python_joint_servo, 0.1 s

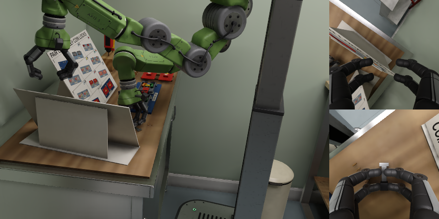R joints -56 36 23 42 145 131 126, 354 297 17, -20 9 -98, 41 91 0, 3, tips 18 -12 129, 18 7 128, -18 14 130, -18 -15 130. L joints 39 39 69 14 116 152 -62, 523 558 265, 11 9 -99, 75 65 14, 45, tips 18 31 131, 18 -30 131, -18 -30 131, -18 29 130. Torso joints 739. Base. Camera -38 1408 621, 22 -88 -41, -96 -27 6
right.servo_j([-0.971, 0.633, 0.409, 0.739, 2.534, 2.279, 2.191])
right.gripper.move(0.003)
right.move_thumb(0.018, -0.012, 0.129)
right.move_index(0.018, 0.007, 0.128)
right.move_middle(-0.018, 0.014, 0.130)
right.move_ring(-0.018, -0.015, 0.130)
left.servo_j([0.683, 0.688, 1.205, 0.246, 2.031, 2.655, -1.077])
left.gripper.move(0.045)
left.move_thumb(0.018, 0.031, 0.131)
left.move_index(0.018, -0.030, 0.131)
left.move_middle(-0.018, -0.030, 0.131)
left.move_ring(-0.018, 0.029, 0.130)
torso.move(0.739)
base.move(0.000, 0.000, 0.000)

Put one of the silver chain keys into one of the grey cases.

right.servo_j([-0.971, 0.633, 0.414, 0.739, 2.528, 2.287, 2.186])
right.gripper.move(0.000)
right.move_thumb(0.018, -0.010, 0.128)
right.move_index(0.018, 0.004, 0.127)
right.move_middle(-0.018, 0.006, 0.127)
right.move_ring(-0.018, -0.007, 0.127)
left.move_thumb(0.018, 0.030, 0.131)
left.move_middle(-0.018, -0.029, 0.130)
